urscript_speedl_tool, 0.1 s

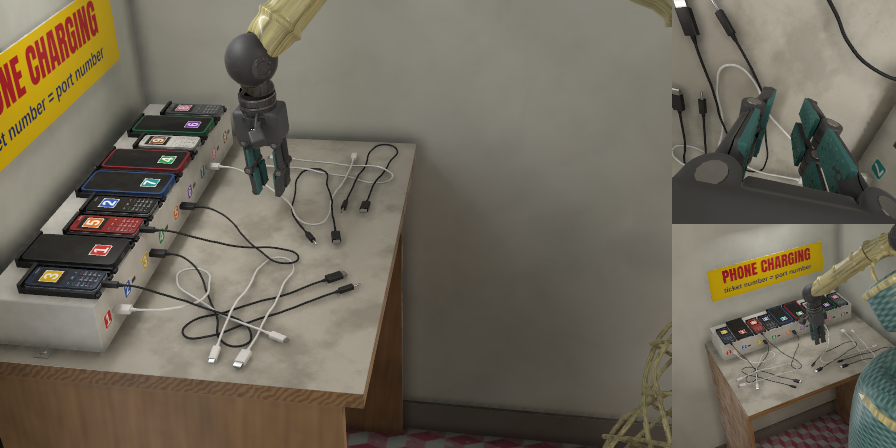R -146 730 1350, 5 100 7, -95 3 30, 30. Base. Camera 802, -2 52 85, 100 4 0

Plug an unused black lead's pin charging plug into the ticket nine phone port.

speedl(in_tool([0.082, -0.081, 0.007, -0.16, -0.06, -1.35]), a=5)
rq_move(187)
set_base([0.000, 0.000, 0.00])
